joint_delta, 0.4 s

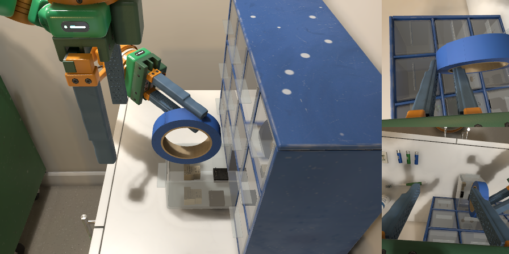R joints 120 6 -95 72 -61 97 -113, 362 -6 294, 0 0 -100, 0 100 0, 80. L joints 16 60 -38 117 47 -10 104, 458 102 198, 75 -63 -21, -22 7 -97, 21. Torso joints 823. Camera 436 -254 526, 3 72 -70, 100 -3 2

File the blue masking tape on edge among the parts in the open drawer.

L490499505490516523512480
